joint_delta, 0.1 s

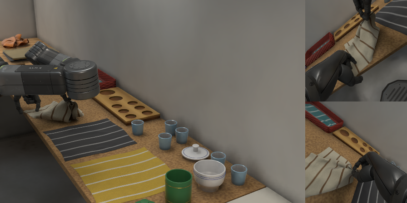R joints 105 59 -86 144 -121 91 -82, 406 -180 88, 2 10 -99, 98 -20 0, 0, tips 18 41 123, 19 55 124, 7 45 62, -10 43 56, -22 42 51. L joints 73 23 -78 141 36 -102 83, 331 -9 15, -5 -9 -99, -93 36 1, 29, tips 15 -17 125, 14 -79 125, 6 -43 74, -10 -40 66, -21 -39 60. Torso joints 165. Base. Camera -381 -1375 602, 68 65 -35, 69 -72 0

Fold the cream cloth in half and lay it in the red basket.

R500500500500500500500501t500516493i501484493m500500500r499500501l500500500 L496490495512498484512501t500500500i501499500m500500500r500500500l500499499
